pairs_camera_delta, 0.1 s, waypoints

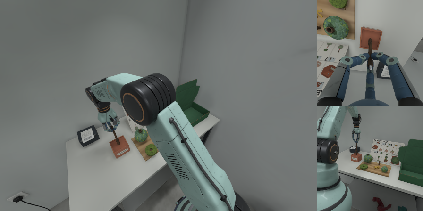R -280 138 641, 0 79 62, -96 18 -22, 6, tips 0 -11 146, 10 5 147, -10 6 146. Base. Camera 747, 0 -79 -62

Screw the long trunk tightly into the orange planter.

position x=+0 y=+0 z=-1 rotation rx=+0.0 ry=+23.2 rz=+18.2 grip=-6 thumb thumb_x=+0 thumb_y=+13 thumb_z=-7 index index_x=-18 index_y=-10 index_z=-11 middle middle_x=+15 middle_y=-9 middle_z=-10 | base forward=+0 left=+0 turn_left=+0.0
